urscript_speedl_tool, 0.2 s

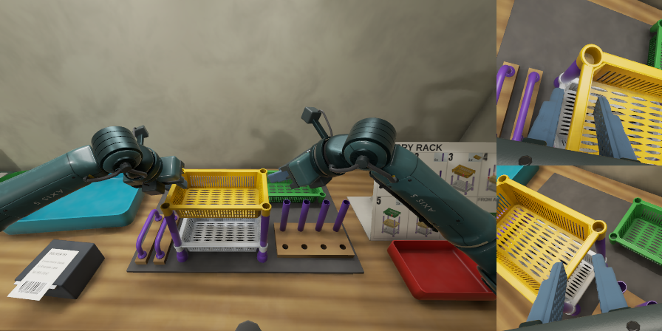R 72 300 377, -51 68 52, 72 0 70, 28. L -186 358 405, 13 84 53, 99 -16 -1, 33. Base. Head 0 36. Camera 1351, 0 59 81, 100 0 0

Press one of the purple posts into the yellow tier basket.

speedl(in_tool([-0.095, 0.157, -0.115, -0.06, 0.07, 0.05]), a=5) # right
rq_move(160) # right
speedl(in_tool([0.028, 0.001, -0.107, 0.00, 0.00, 0.00]), a=5) # left
rq_move(179) # left
set_base([0.000, 0.000, 0.00])
set_head([0.00, 0.00])
